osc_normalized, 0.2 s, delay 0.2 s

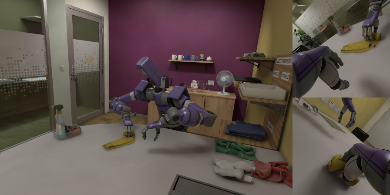R 441 -13 18, 16 24 -96, 53 80 29, 6, tips 16 42 121, 21 62 124, 4 63 124, -13 63 122. L 517 253 114, 10 -15 -98, -54 83 -18, 47, tips 15 -16 125, 21 -78 126, 4 -78 126, -12 -79 121. Base. Camera 1330 910 617, -74 -64 -22, -66 75 4

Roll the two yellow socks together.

[0.000, 0.000, 0.000, 0.003, -0.003, 0.000, 1.00, -0.005, -0.021, 0.020, 0.004, 0.009, 0.012, 0.000, 0.000, 0.000, 0.000, -0.014, -0.002, 0.000, 0.000, 0.000, 0.000, 0.000, 0.000, 0.03, 0.000, 0.000, 0.000, 0.000, 0.000, 0.000, 0.000, 0.000, 0.000, 0.000, 0.000, 0.000, 0.000, 0.000, 0.000]
